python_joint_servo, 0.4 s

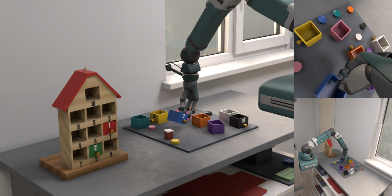R joints -3 55 87 38 82, 609 63 79, -12 59 -80, 14 -79 -60, 2, tips 15 37 124, 21 53 125, 4 54 125. Torso joints 789. Base. Camera -755 1270 638, 77 -58 -26, -61 -79 -3
arm.servo_j([-0.050, 0.968, 1.527, 0.661, 1.438])
arm.gripper.move(0.002)
arm.move_thumb(0.015, 0.037, 0.124)
arm.move_index(0.021, 0.053, 0.125)
arm.move_middle(0.004, 0.054, 0.125)
torso.move(0.789)
base.move(0.000, 0.000, 0.000)

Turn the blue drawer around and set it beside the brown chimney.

arm.servo_j([-0.073, 0.960, 1.596, 0.608, 2.063])
arm.gripper.move(0.000)
arm.move_thumb(0.015, 0.039, 0.123)
arm.move_index(0.021, 0.052, 0.125)
arm.move_middle(0.004, 0.053, 0.125)
